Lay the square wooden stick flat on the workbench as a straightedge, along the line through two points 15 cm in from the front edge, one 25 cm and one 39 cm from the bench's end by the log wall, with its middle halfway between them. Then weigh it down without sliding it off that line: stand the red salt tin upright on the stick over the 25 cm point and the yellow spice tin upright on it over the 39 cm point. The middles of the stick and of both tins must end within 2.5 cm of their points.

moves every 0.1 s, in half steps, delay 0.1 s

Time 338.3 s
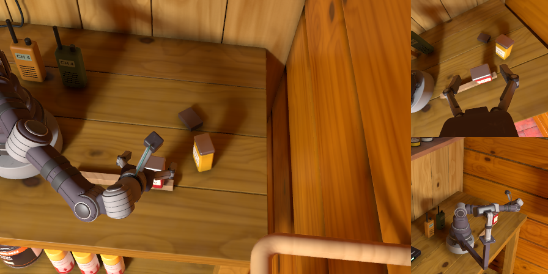C554 R487674365518563576597502475078e440645353

R546466514481534524500
R548482520479536525500
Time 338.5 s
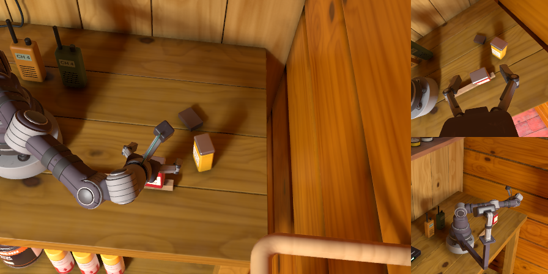C554 R490670366520568571594507467078e441641354

R549490521479536525500
R548498525478536524500
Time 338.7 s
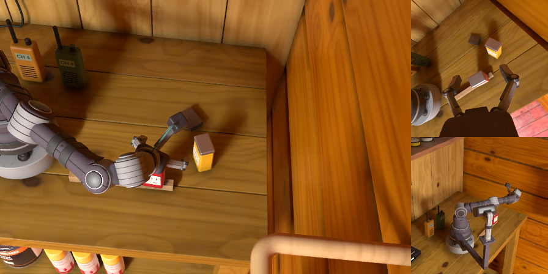C554 R494669367521573565589512457078e443637356

R546504527478536524500
R544510528478536521500e528478542
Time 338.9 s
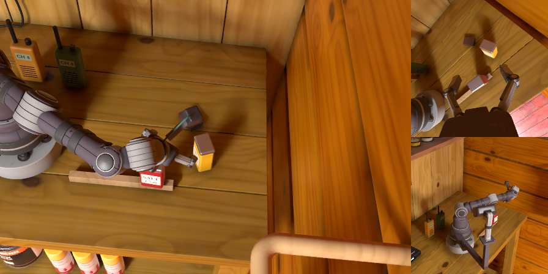C554 R498669369522579558584515447078e445634359

R541514530478538521500e527480545
R539518530477538519500
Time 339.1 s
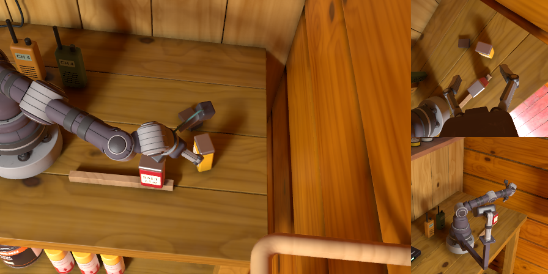C554 R501670372522583551577517438078e447632362

R536520533477538519500
R533524533476538518500
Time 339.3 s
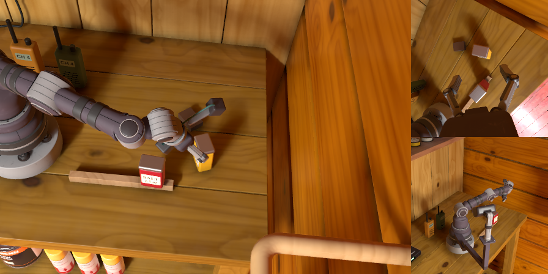C554 R504671374522588543569517429078e449631366

R527528532477536517500
R522528529478534514500
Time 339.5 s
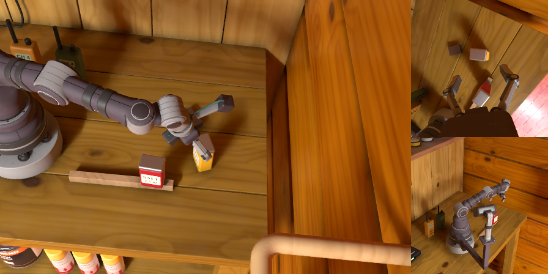C554 R507673377522591534560515422078e451629370

R516528526481530511500
R511522519485522507500
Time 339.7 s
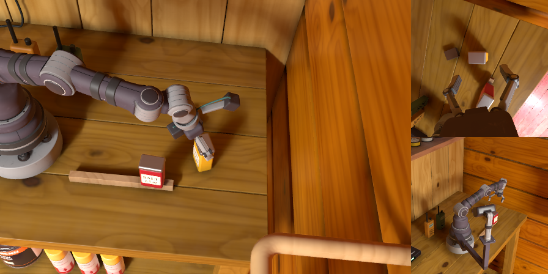C554 R509676379521594527552512415078e453628374

R509518514490516503500
R504510507494508502500
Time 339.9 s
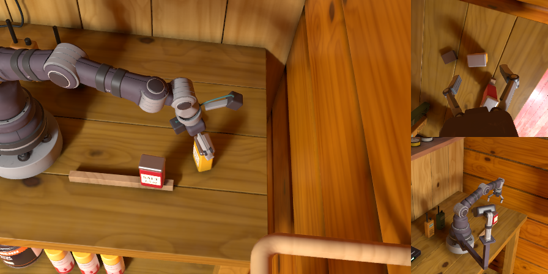C554 R510677381521596521546510412078e454627378

hold
hold
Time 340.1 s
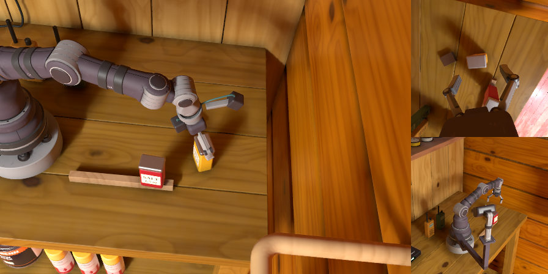C554 R510678382521596519544509411078e454627379

hold
R504508505497504503500
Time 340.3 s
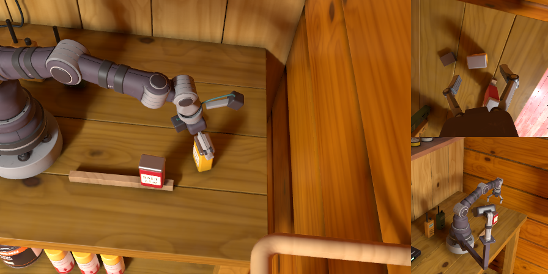C554 R510678382520596519544508410078e454627379

R506520510493510504500
R510540518486518509500
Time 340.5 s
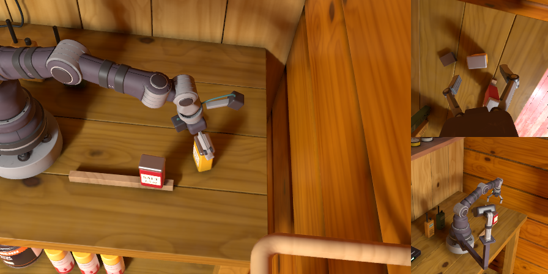C554 R510679382520596518543508410078e455627380

R511556522482524510500
R511564519482522510500
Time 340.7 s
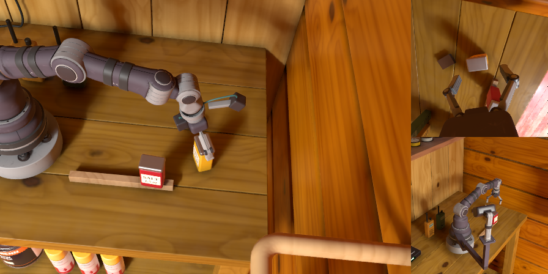C554 R511682383519597514538506408078e456628382

R510564515485516507462
R508552506
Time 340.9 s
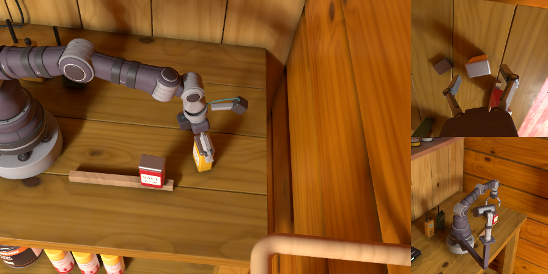C554 R512687385516598507532502405078e457631385

R505538503497504503500
R504522502
